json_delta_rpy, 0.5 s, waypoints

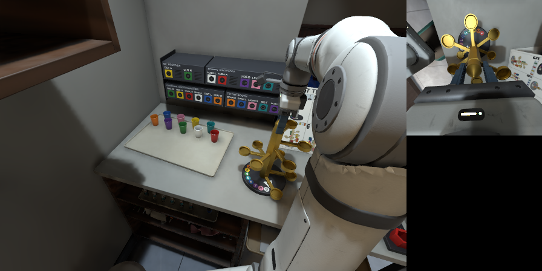R 461 -160 267, 0 0 -100, 91 -42 0, 40. Base. Head -6 39. Camera 9 141 621, 77 -8 -63, -11 -99 0

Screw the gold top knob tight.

{"arm": {"position": {"x": -0.3, "y": 0.0, "z": -0.1}, "rotation": {"roll": 0.3, "pitch": 0.2, "yaw": 64.1}}, "base": {"forward": -0.1, "left": 0.0, "turn_left": 0.0}}
